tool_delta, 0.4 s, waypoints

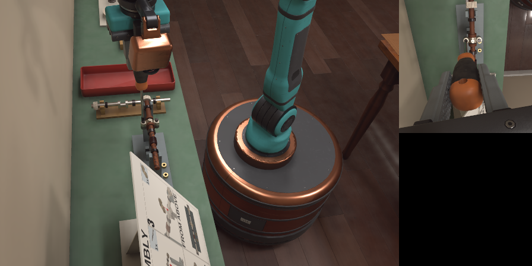R -84 505 629, 0 100 0, 93 0 36, 31. Camera 1684, 6 75 66, 100 -8 0

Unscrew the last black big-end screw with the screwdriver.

R499499497500500451469
